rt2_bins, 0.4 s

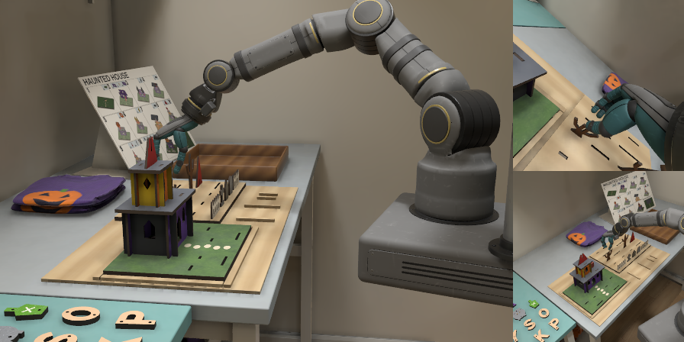R 622 34 114, -4 13 -99, 96 29 0, 16, tips 12 25 104, 18 53 105, 3 54 106. Base. Camera -94 1107 415, 42 -88 -23, -90 -43 -1

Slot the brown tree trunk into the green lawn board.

0 129 126 115 128 128 128 205 128 128 128 128 128 128 128 128 128 128 128 128
